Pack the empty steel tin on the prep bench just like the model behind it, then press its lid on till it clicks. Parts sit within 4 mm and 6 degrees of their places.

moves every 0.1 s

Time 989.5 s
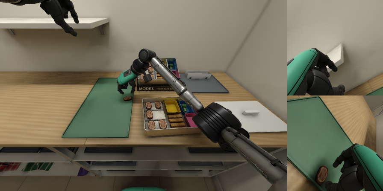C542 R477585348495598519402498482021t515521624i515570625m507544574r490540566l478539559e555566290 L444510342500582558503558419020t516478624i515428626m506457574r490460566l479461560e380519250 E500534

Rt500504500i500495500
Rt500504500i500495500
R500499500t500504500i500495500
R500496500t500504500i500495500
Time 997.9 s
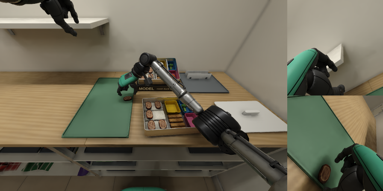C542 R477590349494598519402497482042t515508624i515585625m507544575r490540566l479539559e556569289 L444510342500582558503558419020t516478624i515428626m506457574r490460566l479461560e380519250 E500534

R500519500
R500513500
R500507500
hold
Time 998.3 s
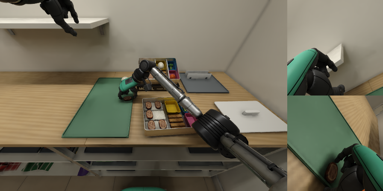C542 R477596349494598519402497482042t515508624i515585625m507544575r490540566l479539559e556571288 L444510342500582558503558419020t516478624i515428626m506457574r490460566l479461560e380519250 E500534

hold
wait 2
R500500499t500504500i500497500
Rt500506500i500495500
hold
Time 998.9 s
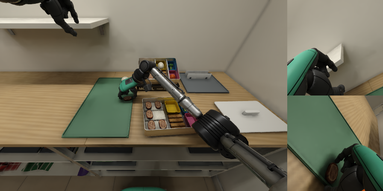C542 R477596349494598519402497482037t515512624i514584625m507544575r490540566l479539559e556571287 L444510342500582558503558419020t516478624i515428626m506457574r490460566l479461560e380519250 E500534

Rt500505500i501495500
Ri501495500
Rt500503500i501495500
Rt500498500i500495500
Ri500495500
Ri500495500
Rt501502500i501498500
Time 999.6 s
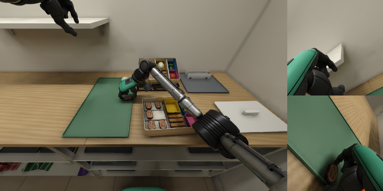C542 R477596349494598519402497482034t515512624i514579625m507544575r490540566l479539559e556571288 L444510342500582558503558419020t516478624i515428626m506457574r490460566l479461560e380519250 E500534

R501500501t501503500m500499498r500500499l500500499
Rt500503500i501498500r500500498
Rm500500497l500500498
hold
hold
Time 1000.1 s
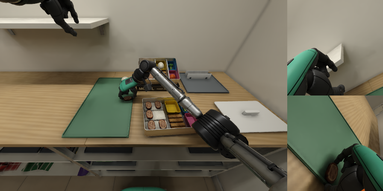C542 R477596349494598519402497482032t515515624i515580625m507544572r490540564l478539558e556571288 L444510342500582558503558419020t516478624i515428626m506457574r490460566l479461560e380519250 E500534

R500494500
R500487500r500501499
R500478500500500499500t500501500
R500473500t500502500i500498500
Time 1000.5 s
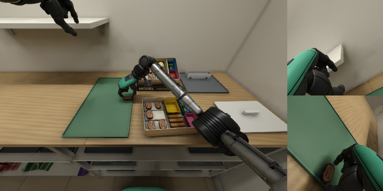C542 R477589349495598519402498482030t515515624i515578625m507544571r490541563l478539557e556569289 L444510342500582558503558419020t516478624i515428626m506457574r490460566l479461560e380519250 E500534

R500476499501500499500i500498500l501500500
R499487499t500500501i500499500m500500503r500499503l501500502
Rt500504500i500495500
Rl500500502
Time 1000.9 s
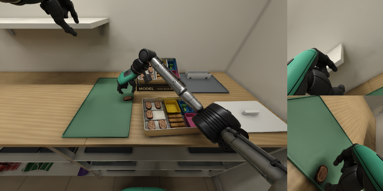C542 R477585349495598520402499482026t515518624i515574625m507544574r490540566l479539559e555567290 L444510342500582558503558419020t516478624i515428626m506457574r490460566l479461560e380519250 E500534

Rt500505500i500495500r500500501
Rt500504500i500495500
Rt500504500i500495500
Rt500504500i500495500
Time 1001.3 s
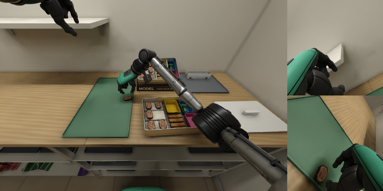C542 R477585349495598520402499482018t515523624i515568625m507544574r490540566l479539560e555567290 L444510342500582558503558419020t516478624i515428626m506457574r490460566l479461560e380519250 E500534

Rt500504500i500495500
R500498500t500504500i500495500
R500494500t500504500i500495500
R500490500t500504500i500495500
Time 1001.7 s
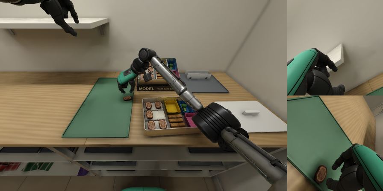C542 R477583349495598520402499482011t515527624i515562626m507544574r490540566l479539560e555566290 L444510342500582558503558419020t516478624i515428626m506457574r490460566l479461560e380519250 E500534

R500487500t499504500i500495500
R499488500t500496500i500508500
R497493500500501500500t500489500i500515500
R497498500499501500500t500483500i499520500
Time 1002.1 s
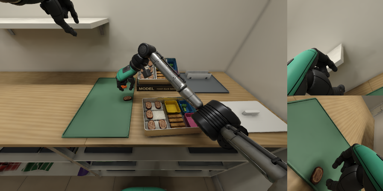C542 R476580349495598520401499483020t515523624i516571626m507544574r490540566l479539560e554564291 L444510342500582558503558419020t516478624i515428626m506457574r490460566l479461560e380519250 E500534

R498500500t500483500i500518500
hold
Ri500506500
hold
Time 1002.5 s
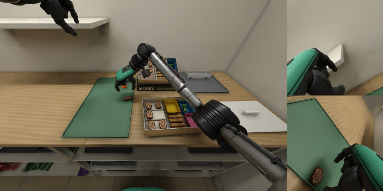C542 R476580349495598519401499483041t515508624i515585626m507544574r490540566l479539560e554564291 L444510342500582558503558419020t516478624i515428626m506457574r490460566l479461560e380519250 E500534

hold
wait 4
R502506500
R504512500500500501500
R504519500
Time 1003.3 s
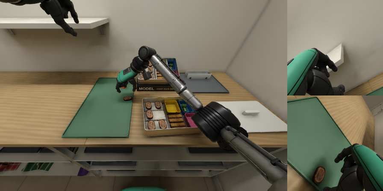C542 R477583349495598519401498483041t515508624i515585626m507544574r490540566l479539560e555565291 L444510342500582558503558419020t516478624i515428626m506457574r490460566l479461560e380519250 E500534

R502523500
R500525499
R500524499
R500519500
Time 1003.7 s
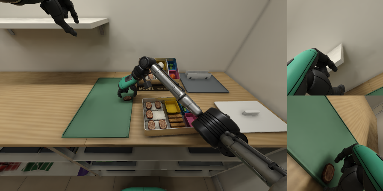C542 R477593349495598519401498483041t515508624i515585626m507544574r490540566l479539560e556570288 L444510342500582558503558419020t516478624i515428626m506457574r490460566l479461560e380519250 E500534

R500513500
R500506500
hold
hold
Rt500506500i500497500
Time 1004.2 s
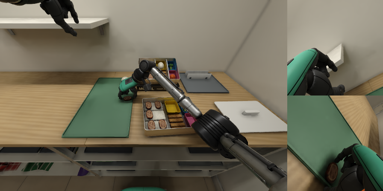C542 R477596349494598519401498483042t515508624i515586626m507544574r490540566l479539560e556571288 L444510342500582558503558419020t516478624i515428626m506457574r490460566l479461560e380519250 E500534

hold
Rt500506500
Rt500504500i500496500
hold
Rt500498500i500496500
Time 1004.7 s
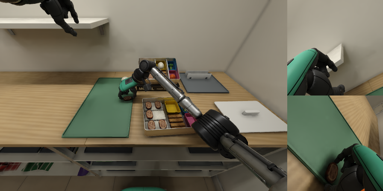C542 R477595349494598519401498483034t515515624i515582626m507544574r490540566l479539560e556571288 L444510342500582558503558419020t516478624i515428626m506457574r490460566l479461560e380519250 E500534

Ri500496500
Ri500496500
Ri500495500
hold
Ri501498500
Rt500502500i501498500m500500499r500500499l500500499
Rm500500498r500500498
Rt500502500l500500498
Rt500502500i500497500m500500498r500501498
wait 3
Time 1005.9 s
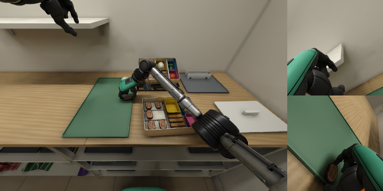C542 R477595349494598519401498483033t515514624i514580626m507544572r490541563l478539558e556571288 L444510342500582558503558419020t516478624i515428626m506457574r490460566l479461560e380519250 E500534

R500494500
R500487500
R500478500t500501500i501497500
R500473499501500499500t500502500i501496500
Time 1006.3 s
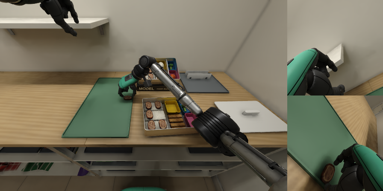C542 R477589349495598519401498483030t515515624i515577626m507544572r490541563l478539558e555570288 L444510342500582558503558419020t516478624i515428626m506457574r490460566l479461560e380519250 E500534

R500476499t500503500
R499487500i500497500
Rt500503500i500495500m500500503r500499503l501500502
R500500500t500505500i500494500
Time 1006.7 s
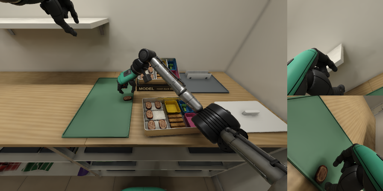C542 R477585349496598520401499483025t515518625i515572626m507544573r490540565l479539559e555567290 L444510342500582558503558419020t516478624i515428626m506457574r490460566l479461560e380519250 E500534

Ri500493500
Rt500505500i500493500
Rt500505500i500493500
Rt500505500i500493500
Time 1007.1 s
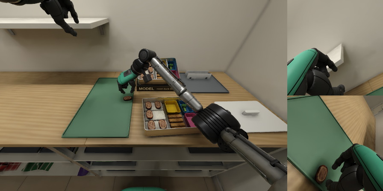C542 R477585349495598520401499483014t515524625i515564626m507544574r490540566l479539560e555567290 L444510342500582558503558419020t516478624i515428626m506457574r490460566l479461560e380519250 E500534

Rt500505500i501493500
Rt500505500i501493500
R500498500t500505500i501493500
R500494500t500505500i501493500
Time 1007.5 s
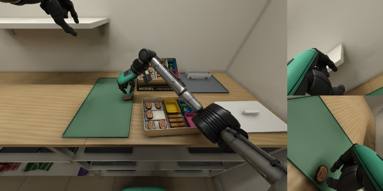C542 R477584349496598520401499483005t516530625i516556626m507544574r490540566l479539560e555567290 L444510342500582558503558419020t516478624i515428626m506457574r490460566l479461560e380519250 E500534

R500490500t499505500i500494499
R500487500t499506500i500496499
R499488500t500501500i498511501
R497493500500501500500t500493500i498518501
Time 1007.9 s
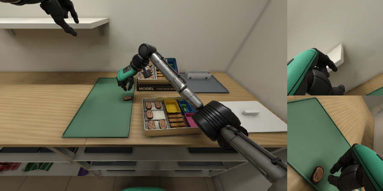C542 R477580349495598520401499483000t515535625i516555627m507544574r490540566l479539560e554565291 L444510342500582558503558419020t516478624i515428626m506457574r490460566l479461560e380519250 E500534

R496498500t500486500i498520500
R498500500500501500500t500483499i500519498
Rt500482500i500518499
Rt500485500i500514500
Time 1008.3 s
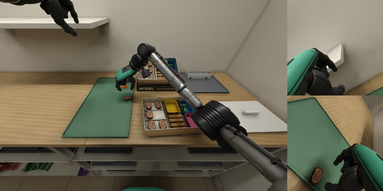C542 R476580349496598520401499484032t515515625i515580626m507544575r490540566l479539560e554564291 L444510342500582558503558419020t516478624i515428626m506457574r490460566l479461560e380519250 E500534

Ri500508500
hold
hold
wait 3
R502506499
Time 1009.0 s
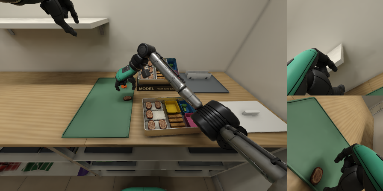C542 R476580349496598520401499484041t515508625i515585626m507544575r490540566l479539560e554564291 L444510342500582558503558419020t516478624i515428626m506457574r490460566l479461560e380519250 E500534

R504512499499499501500
R503519499
R501522500
R500525500
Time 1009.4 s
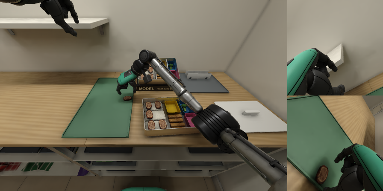C542 R477587349495598519401498484041t515508625i515585626m507544575r490540566l479539560e555568289 L444510342500582558503558419020t516478624i515428626m506457574r490460566l479461560e380519250 E500534

R500524500
R500519499
R500513499
R500506500
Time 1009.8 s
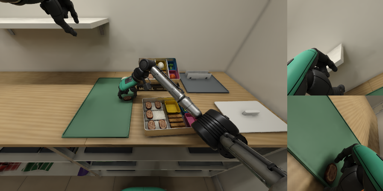C542 R477595349495598519401498484041t515508625i515585626m507544575r490540566l479539560e555571287 L444510342500582558503558419020t516478624i515428626m506457574r490460566l479461560e380519250 E500534

R500502500
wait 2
Rt500505500i500497500
hold
Ri500496500
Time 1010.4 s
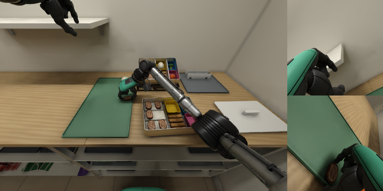C542 R477595349494598519401498484037t515512625i515583626m507544575r490540566l479539560e555572287 L444510342500582558503558419020t516478624i515428626m506457574r490460566l479461560e380519250 E500534

Rt500504500i500496500
Ri500496500
Rt500503500i500496500
Rt500498500i500495500
Ri500494500
Ri500498500
Rt501503500i501498500m500500499r500500499l500500499
